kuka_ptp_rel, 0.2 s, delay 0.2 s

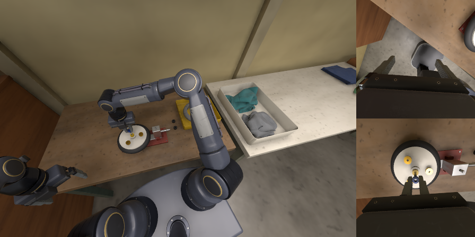R joints -15 59 43 78 -51 78 77, 453 93 949, 0 0 -100, -15 -99 0, 16. L joints 0 -15 -17 129 -27 62 16, 252 338 991, 0 0 -100, 36 -93 0, 110. Torso joints 503. Base. Camera 40 -27 1508, 55 -23 -80, -38 -92 0

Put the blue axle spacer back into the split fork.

R: PTP_REL {A1 0.22, A2 0.52, A3 -0.15, A4 0.40, A5 -0.51, A6 -0.68, A7 0.31}
R: GRIP(0.0)
